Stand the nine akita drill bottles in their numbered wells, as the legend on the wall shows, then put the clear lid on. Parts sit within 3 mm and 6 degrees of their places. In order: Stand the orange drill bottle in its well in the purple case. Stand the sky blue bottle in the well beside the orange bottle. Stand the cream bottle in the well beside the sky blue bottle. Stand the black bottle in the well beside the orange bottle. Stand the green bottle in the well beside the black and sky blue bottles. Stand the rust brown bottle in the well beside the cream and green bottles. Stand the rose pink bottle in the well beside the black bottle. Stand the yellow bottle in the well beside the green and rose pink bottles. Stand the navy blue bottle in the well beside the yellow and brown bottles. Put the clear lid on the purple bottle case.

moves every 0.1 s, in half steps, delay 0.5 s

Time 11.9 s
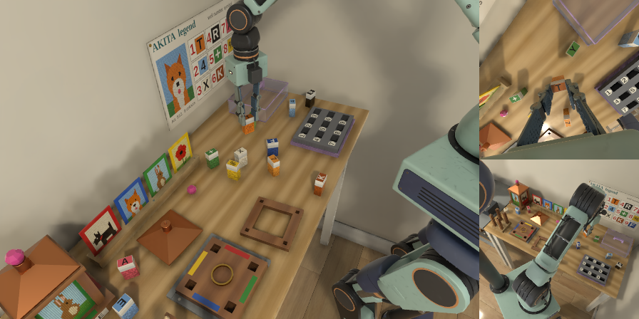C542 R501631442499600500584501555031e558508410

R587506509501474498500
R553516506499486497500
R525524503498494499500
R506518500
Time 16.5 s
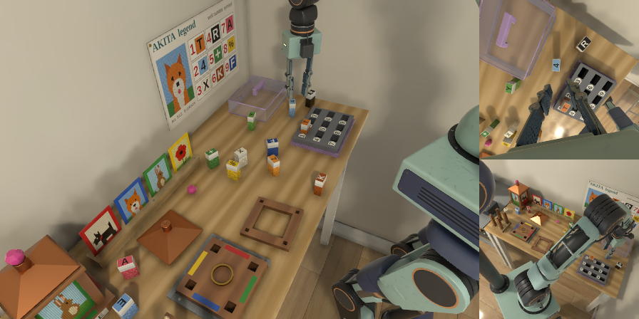C542 R536630471500600501598500520036e578502419

hold
hold
hold
hold
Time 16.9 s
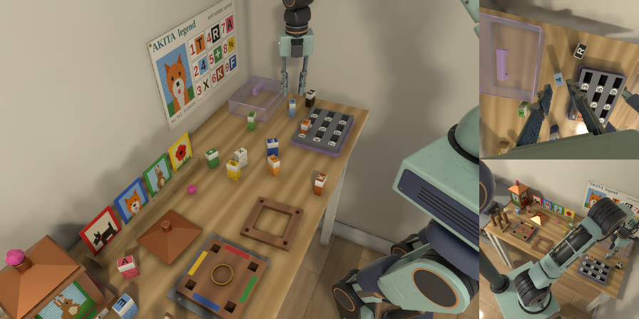C542 R534634478501600499600499494036e574509423

hold
R503500499
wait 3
R500512500
R501524498
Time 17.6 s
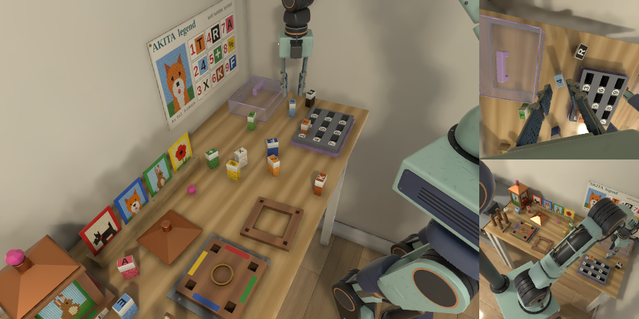C542 R534634479500600500600500494036e573509424

R501534498500502500500
R500536500
R500532500
R500524500500500500479
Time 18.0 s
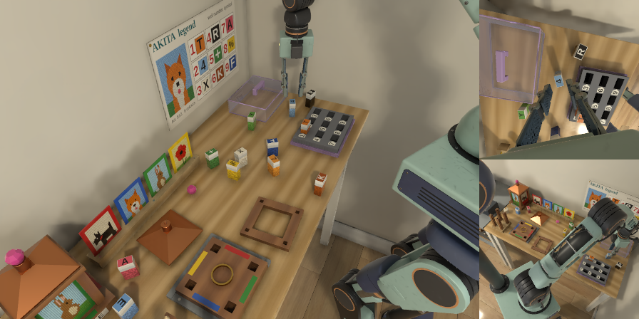C542 R534634479500600500600500494036e573509424

R500514500
R500506500
hold
hold
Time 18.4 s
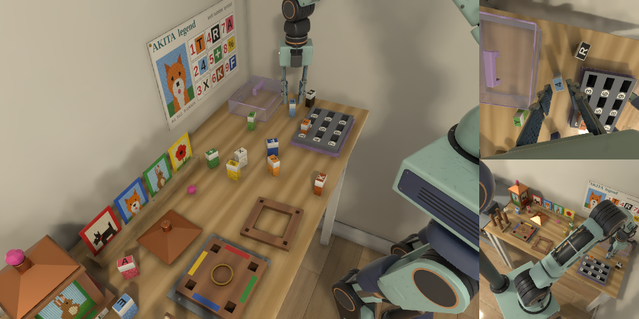C542 R535642478500600500600500493036e572513426

hold
hold
R501482498
R503462497500506500500
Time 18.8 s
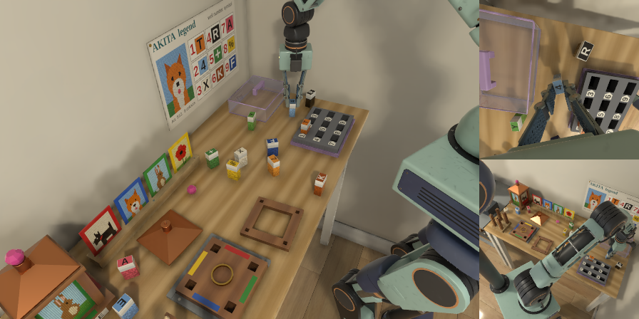C542 R535644479500600500600500493019e571515427

R513444484500518500500
R523440468500530500500
R539456447500540500500
R550480434498542499500
R550496436498536499500
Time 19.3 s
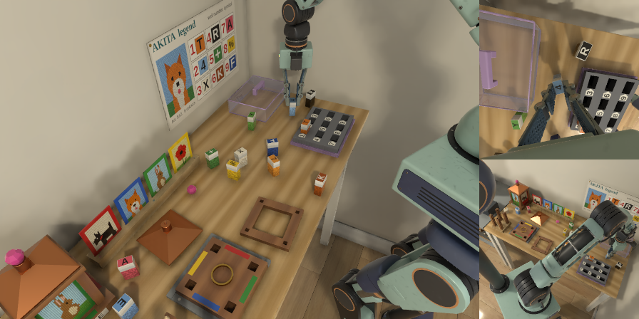C542 R535642478500600500600500492019e571514426

R544504444498528499500
R526516467499516497500
R510524487499506497500
R501518498
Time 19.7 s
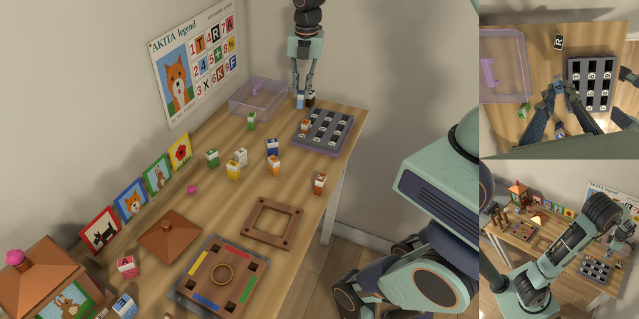C542 R541632469500600500595500469019e575503418

R500506500
hold
hold
hold
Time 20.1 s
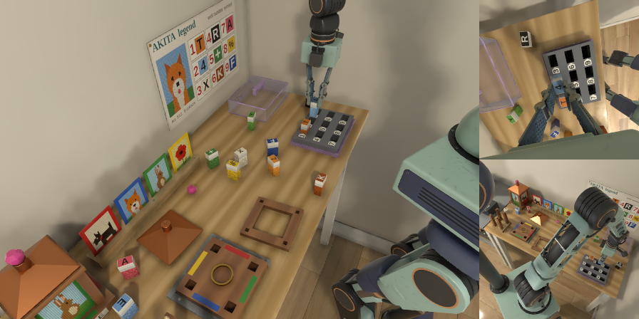C542 R549633460500600500588500452019e577496411

R496504499
R493506497
R491508496
R493508495500502500500
R497510497
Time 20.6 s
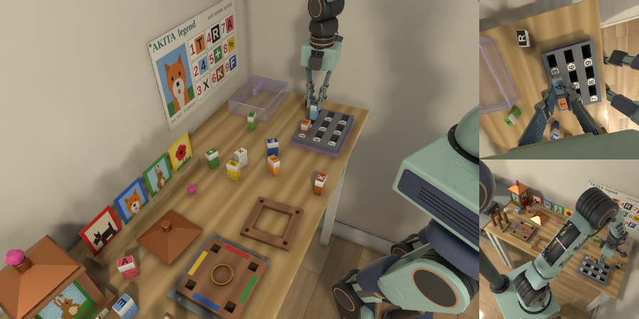C542 R549635460501600500588499452019e576498412

R500510500
R500510500
R500512500
R500512500
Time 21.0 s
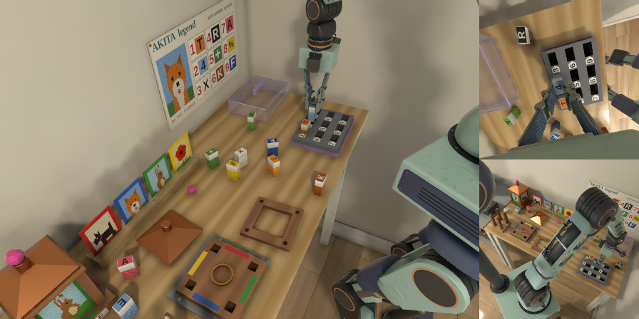C542 R548636459501600500588499452019e575498412

R500510500
R500510500
R500512500
R500512500
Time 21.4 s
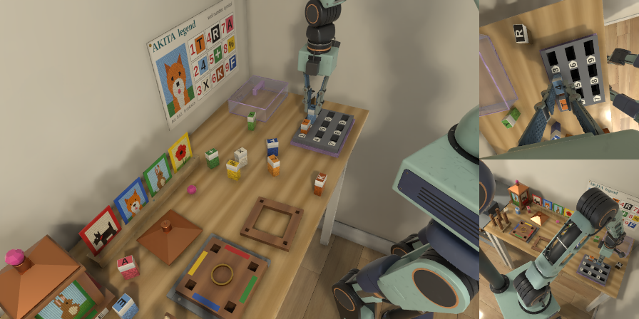C542 R547639459501600500587499451019e574499413

R500510500
R500506500
hold
R500502500
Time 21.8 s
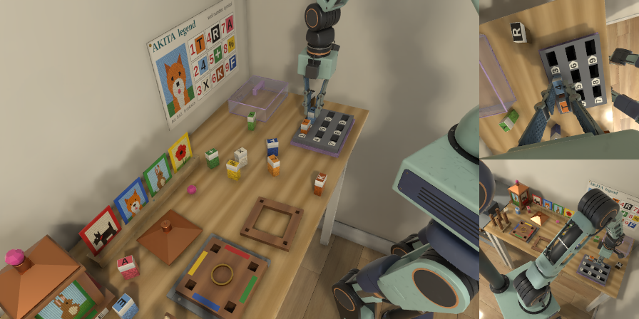C542 R547641459501600500587499452019e573501414

hold
hold
R500500500500500500513
hold
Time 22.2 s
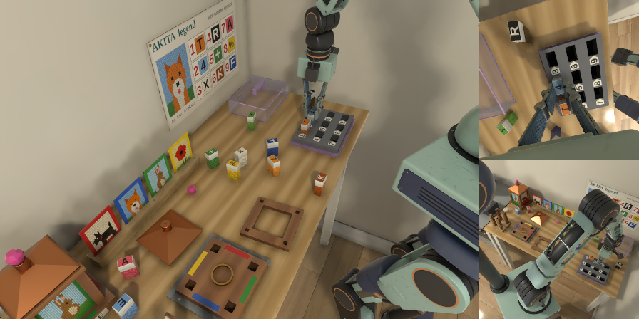C542 R547643459501600500587499452019e573502416

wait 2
R500490500
R500468500e519480490
R490444492500502500500e519468473
R468430477500506500500
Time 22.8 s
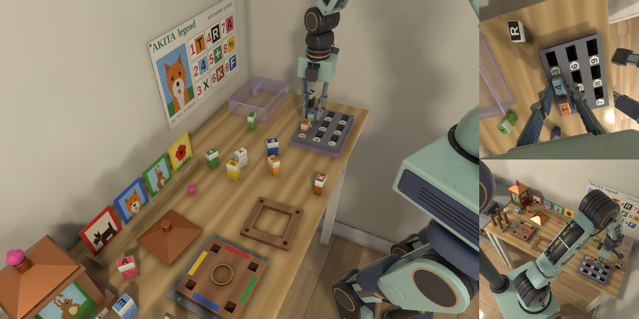C542 R547643459501600500587499452032e573502416

R441436459500510500500
R419456444500512500500
R410478436500514500500
R406490434500516500500
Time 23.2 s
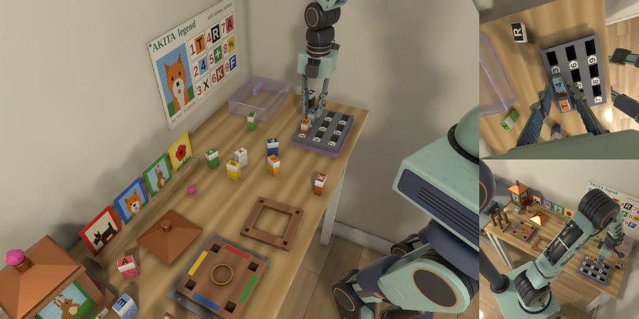C542 R547638459501600500587499451032e574500415

R405496431500518500503
R403500431499520502500
R405504431499518502500
R407508432500516500500
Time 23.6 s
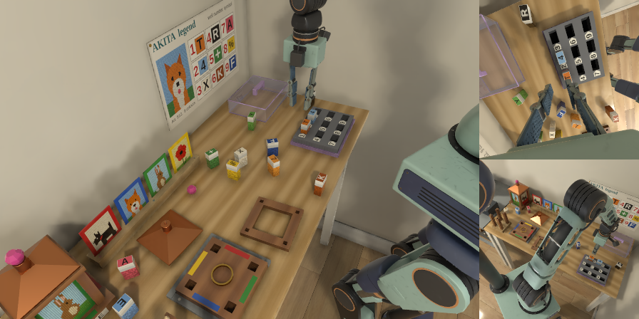C542 R533627449500600500583500445032e573494404

R408512433500516500500
R420522442499512502500
R438528456499510502500
R463534474
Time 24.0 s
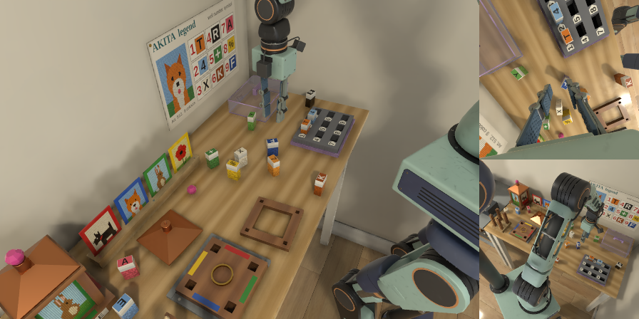C542 R513626434500600500575500434035e563495395

R483530489499502502500
R497516497
hold
R500498500
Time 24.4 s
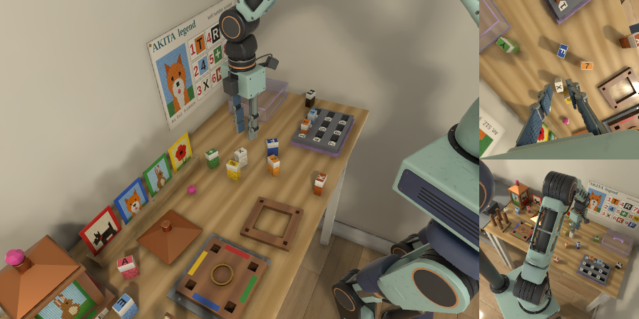C542 R494630420501600500567500426035e552501388

hold
R499506502
R497516501
R496528500
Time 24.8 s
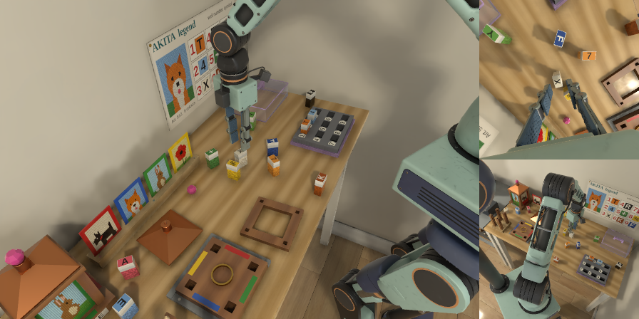C542 R491634418500600500566500425035e547506387

R497536501
R500536500
R500528500
R500520500500500500479
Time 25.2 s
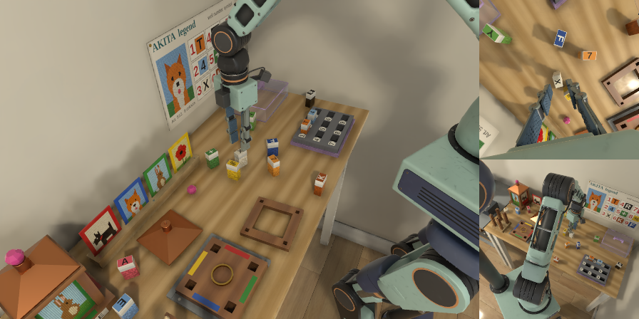C542 R491635418500600500566500425035e547506387

R499510502
R500504500
R500502500
hold
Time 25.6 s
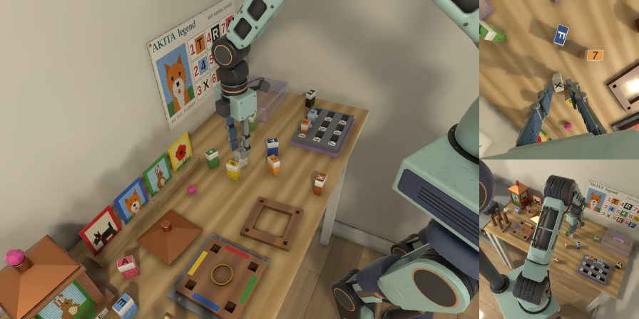C542 R490642418500600500566500425035e544510388

hold
hold
hold
R500476500500498500500
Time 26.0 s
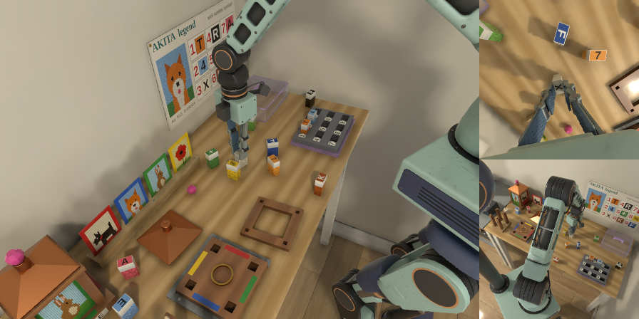C542 R490644418500600500566500425019e543511389

R503450503
R516420515500494500500e543452500
R534410527500492500500e556446505
R555414546500490500500e562446512
R571434559498488499500
R584454570499488497500
